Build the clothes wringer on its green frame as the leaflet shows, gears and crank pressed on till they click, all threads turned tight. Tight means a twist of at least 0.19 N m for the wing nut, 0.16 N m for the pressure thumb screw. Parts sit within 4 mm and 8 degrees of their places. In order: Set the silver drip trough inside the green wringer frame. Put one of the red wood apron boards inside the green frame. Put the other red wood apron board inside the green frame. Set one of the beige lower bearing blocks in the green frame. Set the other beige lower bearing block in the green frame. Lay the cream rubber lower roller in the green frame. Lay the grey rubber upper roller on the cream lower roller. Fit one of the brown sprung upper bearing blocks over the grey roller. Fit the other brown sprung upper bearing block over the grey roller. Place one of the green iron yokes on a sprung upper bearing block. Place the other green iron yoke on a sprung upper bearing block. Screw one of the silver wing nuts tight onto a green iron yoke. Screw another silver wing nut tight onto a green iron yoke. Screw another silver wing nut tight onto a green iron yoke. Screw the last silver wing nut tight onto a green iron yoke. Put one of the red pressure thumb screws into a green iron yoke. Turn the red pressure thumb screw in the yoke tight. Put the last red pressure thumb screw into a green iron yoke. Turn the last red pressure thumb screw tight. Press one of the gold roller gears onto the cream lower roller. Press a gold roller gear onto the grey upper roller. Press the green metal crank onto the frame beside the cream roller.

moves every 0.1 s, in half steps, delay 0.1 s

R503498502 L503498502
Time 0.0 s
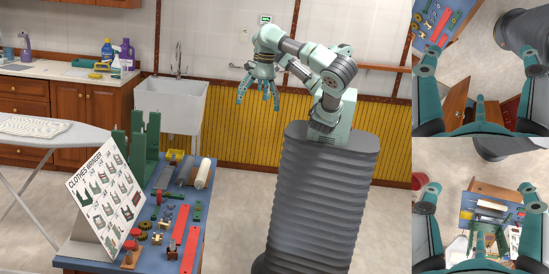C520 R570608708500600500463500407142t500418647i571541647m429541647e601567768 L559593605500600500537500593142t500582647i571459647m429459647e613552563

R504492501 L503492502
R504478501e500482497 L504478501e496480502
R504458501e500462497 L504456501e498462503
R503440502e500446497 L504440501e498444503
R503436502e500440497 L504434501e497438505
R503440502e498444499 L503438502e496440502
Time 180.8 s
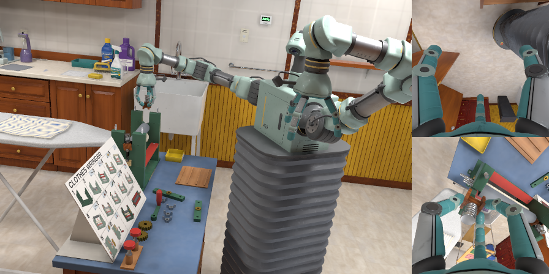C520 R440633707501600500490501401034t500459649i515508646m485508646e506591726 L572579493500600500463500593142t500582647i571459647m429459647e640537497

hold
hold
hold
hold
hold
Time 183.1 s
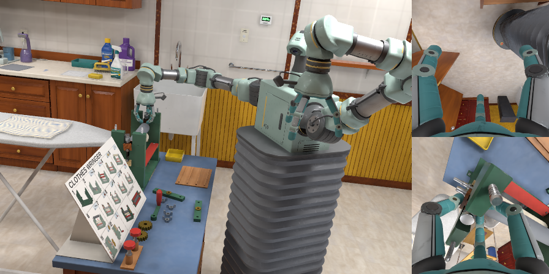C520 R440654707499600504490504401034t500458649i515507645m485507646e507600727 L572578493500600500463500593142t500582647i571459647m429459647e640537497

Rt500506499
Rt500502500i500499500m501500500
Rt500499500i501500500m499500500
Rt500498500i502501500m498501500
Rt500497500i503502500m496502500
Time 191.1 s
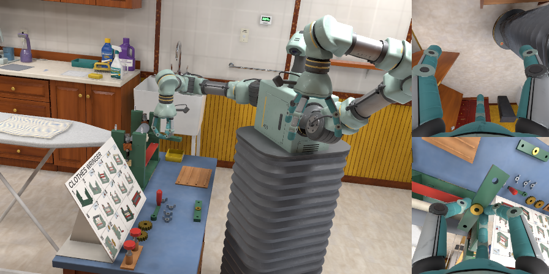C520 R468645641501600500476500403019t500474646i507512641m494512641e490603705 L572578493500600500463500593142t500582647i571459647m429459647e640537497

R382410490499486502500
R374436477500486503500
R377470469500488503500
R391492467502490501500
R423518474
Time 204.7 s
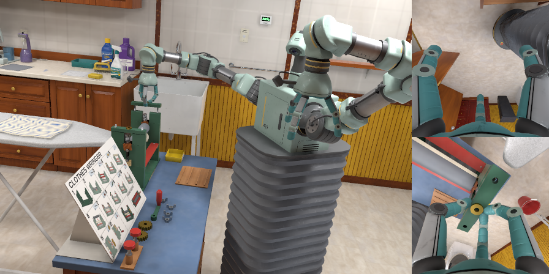C520 R441634713499600497510503599019t500474646i507512641m494512641e510585728 L572578493500600500463500593142t500582647i571459647m429459647e640537497

R504522498
R504528498
R504528498
R504518498
hold
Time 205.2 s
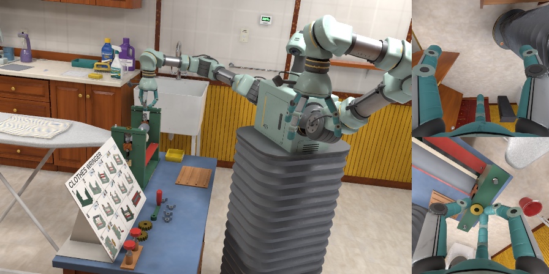C520 R441640713499600496510504599019t500474646i507512641m494512641e511587729 L572578493500600500463500593142t500582647i571459647m429459647e640537497

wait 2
R503496500
R503498500t500519492i491491493m508489493
Rt500507498i497496498m503496498
Rt500499500i501500500m499500500
Rt500498500i502501500m498501500
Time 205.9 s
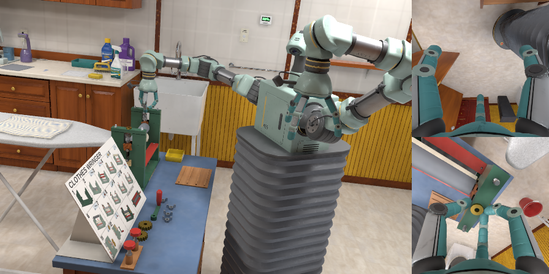C520 R441641713498600496510504599021t500473646i507512641m493512641e511588730 L572578493500600500463500593142t500582647i571459647m429459647e640537497

Rt500497499i503501500m497501500
Rt500496499i504501500m496502500
R503498500t500493500i515505504m485505504
Rt500496501i516503505m484503505
Rt500500501i514502504m486502504
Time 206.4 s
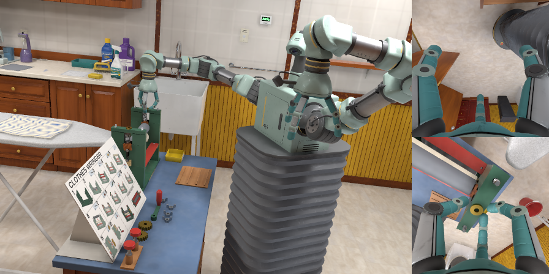C520 R441641713499600496510504599037t500466646i517516643m484516643e511588730 L572578493500600500463500593142t500582647i571459647m429459647e640537497

Rm492500502
R503492500i504500501m495500501
R504470498
R509446494500502500500
R528434478500506500500i501500500
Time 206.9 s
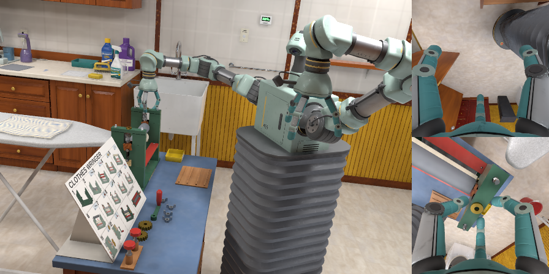C520 R441639713499600496511504599049t500467647i527516646m472517646e511587730 L572578493500600500463500593142t500582647i571459647m429459647e640537497

R550442457501510498500
R561474428501516498500
R561508404501518498500
R559538383501520498500
R558552370501522498500
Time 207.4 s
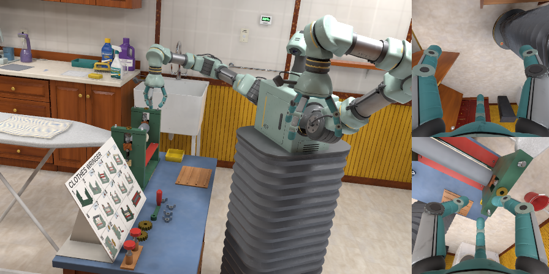C520 R451633700499600497520503598049t500467647i528516646m472517646e514586732 L572578493500600500463500593142t500582647i571459647m429459647e640537497

R558558364501522498500
R559560363498524499500e467508474
R559560363498524499500e455502460
R560560364498524499500
R560560364498524499500
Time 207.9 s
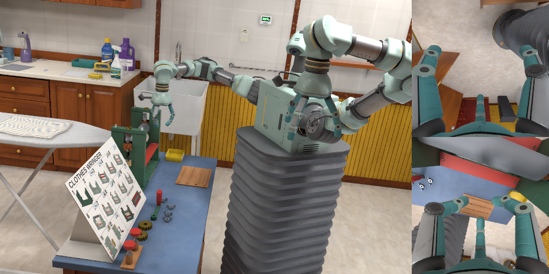C520 R462646671499600499536502593049t500467647i528516646m472517646e509589728 L572578493500600500463500593142t500582647i571459647m429459647e640537497

R560560364498522499500
R559560363498524499500
R559560363500524500500
R558560364500524500500
R558560364500522500500
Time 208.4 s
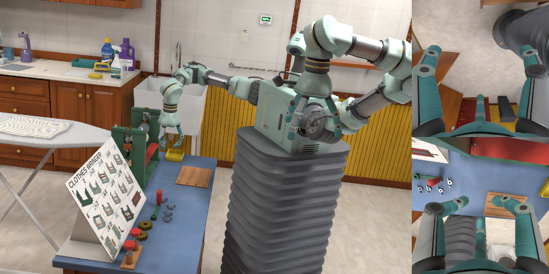C520 R474659642499600499551501586049t500467647i528516646m472517646e494592712 L572578493500600500463500593142t500582647i571459647m429459647e640537497

R555562367498522499500
R550566368498524499500
R537576376501524498500
R522584383500524500500
R505594396500522500500
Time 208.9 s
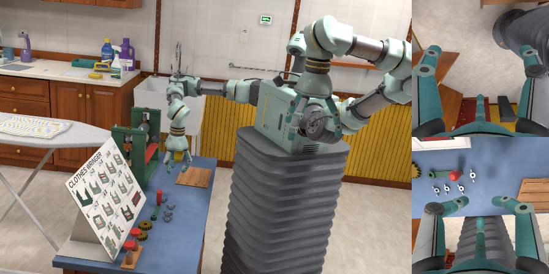C520 R484674614500600500564500577049t500467647i528516646m472517646e481602686 L572579492500600500463500593142t500582647i571459647m429459647e640537497

R494598412500520500500
R491590440500514500500
R494572467
R498544489499504502500
hold
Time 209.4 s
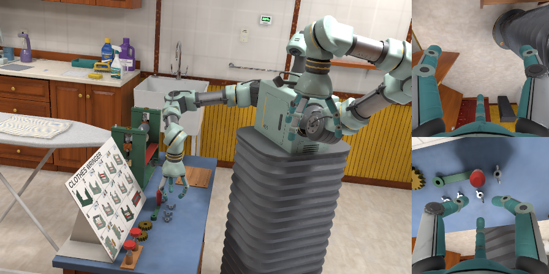C520 R483693598501600501573499569049t500467647i528516646m472517646e479617667 L572579492500600500463500593142t500582647i571459647m429459647e641537497

hold
hold
hold
R500498503
hold
R499498504
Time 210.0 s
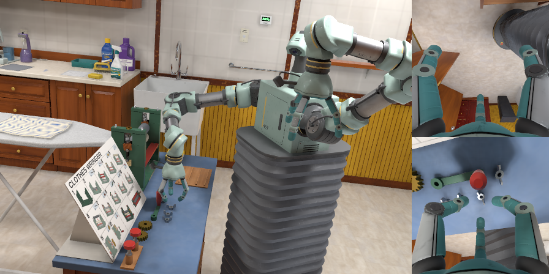C520 R483695598500600500573500568049t500467647i528516646m472517646e480619666 L572579492500600500463500593142t500582647i571459647m429459647e641537497

R498500506
R498500506
hold
hold
R502502504t500501500
R502526504498502499500t500505500i496498500m504497500
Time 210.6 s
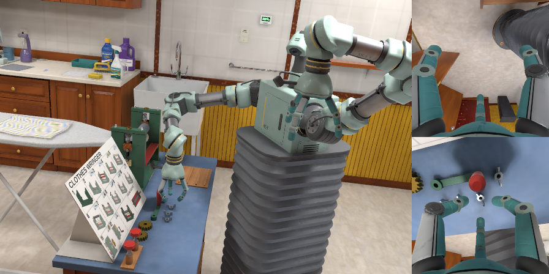C520 R483695598500600500573500568049t500467647i528516646m472517646e480619667 L572579492500600500463500593142t500582647i571459647m429459647e641537497

R504552505498504499500t500505500
R502566504t500505500i496498500m504497500
R502560504t500502499m502499499
R502538501t500506498i493495497m508496497
Rt500502499i498498499m503499499
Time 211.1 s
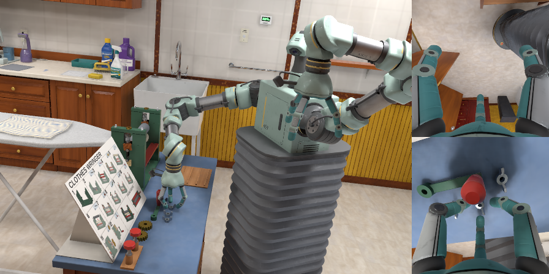C520 R483705599501600500574499567039t500473646i524514646m476514646e482625666 L572579492500600500463500593142t500582647i571459647m429459647e641537497

R502502501499500502500t500506499i493496498m507496498
Rt500497502i502502502m497502502
Rt500496502i503502502
Rt500500502i500500502m500500502
Rt500509501i492495501m508495501
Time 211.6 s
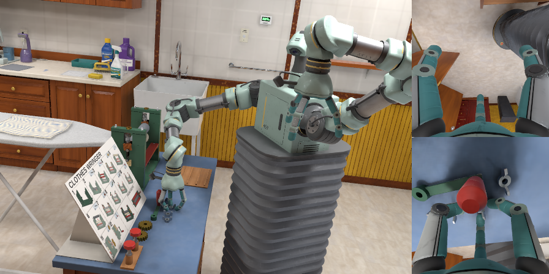C520 R483707599500600499574500567031t500477646i520512646m480512646e482627666 L572579492500600500463500593142t500582647i571459647m429459647e641537497

Rt500504499i496497499m505497499
Rt500510496i488493494m512493494
R500498503t500514494i483490491m517490491
R499476504500498500500
R498448506500496500500t500510496i486492493m512494494
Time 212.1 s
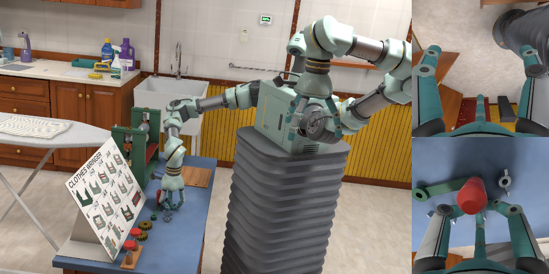C520 R483707599500600500574500567013t500485645i513508644m488506644e482627666 L572579492500600500463500593142t500582647i571459647m429459647e640537497

R490408507500488500500t500510495
R482378512500482500500i486491492
R477356515500476500500
R474348519500472500500
R473344520500472500500
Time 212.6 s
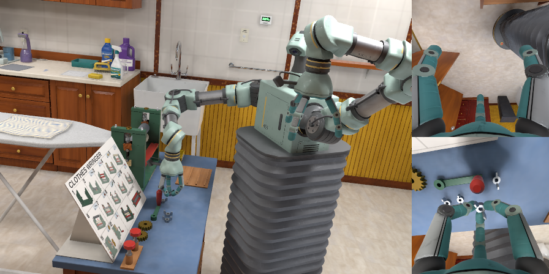C520 R480689600500600500568500573012t500485645i513508645m489506644e479614669 L572579492500600500463500593142t500582647i571459647m429459647e641537497

R471346524500472500500
R467352528500472500500
R462362537501470498500
R454374548501470498500
R447384558501472498500
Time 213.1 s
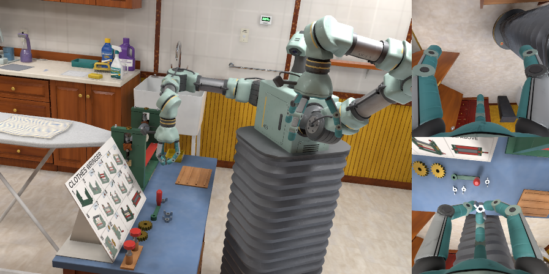C520 R474657605500600500551500586012t500485645i513508645m489506644e479591676 L572579492500600500463500593142t500582647i571459647m429459647e641537497

R438398569500472500500
R431410579500472500500
R423424590500470500500
R418436598500472500500
R423452595500474500500
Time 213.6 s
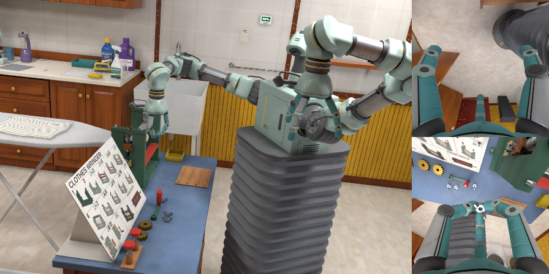C520 R460636620500600500532500595012t500485645i513508645m489506644e484577686 L572579492500600500463500593142t500582647i571459647m429459647e641537497

R435470581500478500500i486490492m511495494
R455496556
R474516533502492501500
R490520515
hold
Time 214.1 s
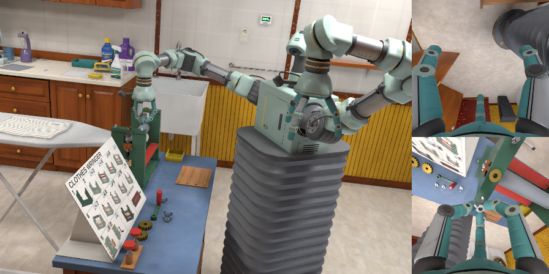C520 R447631635501600500518500598012t500485645i513507645m489506644e487574693 L572578493500600500463500593142t500582647i571459647m429459647e641537497

hold
R504498501
hold
R503498502499500502500
R503504502497500508500
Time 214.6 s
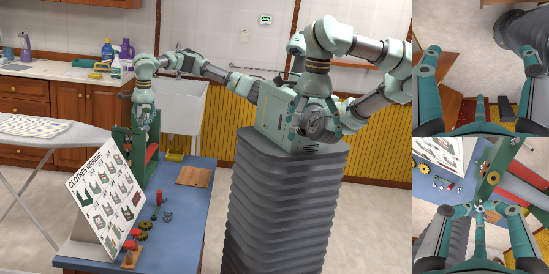C520 R447633635501600500517500598012t500485645i513507645m489506644e487575694 L572578493500600500463500593142t500582647i571459647m429459647e641537497

R506510502495500511500
R507514500495500511500
R504514501
R502514501
R502514501500504500500
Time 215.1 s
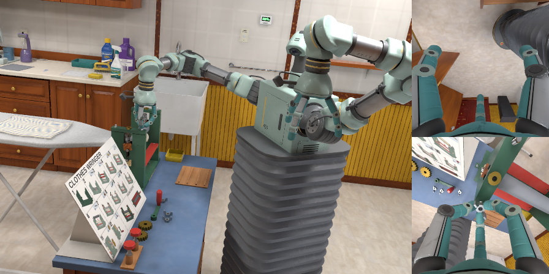C520 R447635635495600498517503598012t500485645i513507645m489506644e488577697 L572578493500600500463500593142t500582647i571459647m429459647e641537497

R502508501500522500500i486490491m511496495
R503502500500546500500
R503502500500574500500
R501502498500596500500
R500502500500608500500
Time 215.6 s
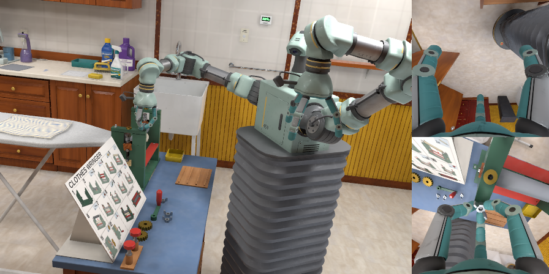C520 R447636635494600499538503592012t500486645i514507645m490507644e487579696 L572578493500600500463500593142t500582647i571459647m429459647e640537497

R500502500500614500500
R500502500500614500500
R500502500500608500500
R502502501500578500500
Rm509495495
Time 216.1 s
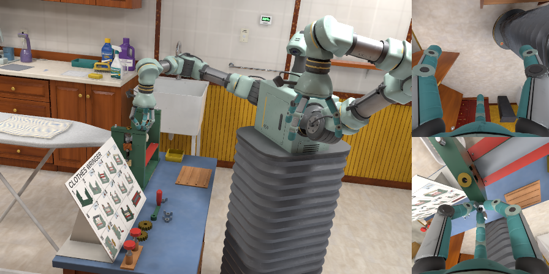C520 R447636635495600503593504537012t500486645i514507645m490507644e486581694 L572579492500600500463500593142t500582647i571459647m429459647e640537497

hold
Rt501510495i484490490
hold
Rt501508496i488493493m506496496
R505498503t500503499i496497498m502499499
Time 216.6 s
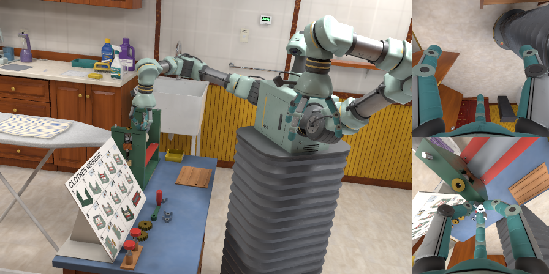C520 R447636635495600504598504520012t500485645i514507645m490507644e485581694 L572578492500600500463500593142t500582647i571459647m429459647e640537497

R510496507t500499500i501500500m500501500
R521490522500500497500t500498500i502501500m499501500
R531488539t500498499i503502500m498502500
R545488544498502496500t500498499i504503500m497504500
R553490540499502494500t500494499i508506501m491510501
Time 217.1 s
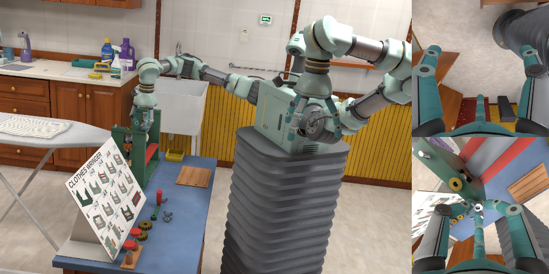C520 R449636636496600504598504521021t500478647i516508645m484503645e486581696 L572579492500600500463500593142t500582647i571459647m429459647e641537497

R557492523499504494500t500497498i508505501m494516501
R553494494499500494500t500503497i506504501m493508501
R531496463498500496500t500505497m497503501
R504498449499500494500t500504498
R478498452
